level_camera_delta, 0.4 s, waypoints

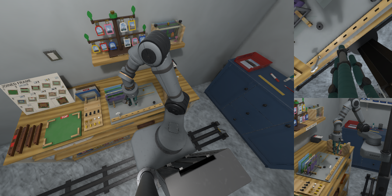R -105 671 386, 1 100 0, 92 -1 39, 28. Camera 863, 0 84 54, 100 0 0

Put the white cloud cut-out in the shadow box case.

R377520446500452501500
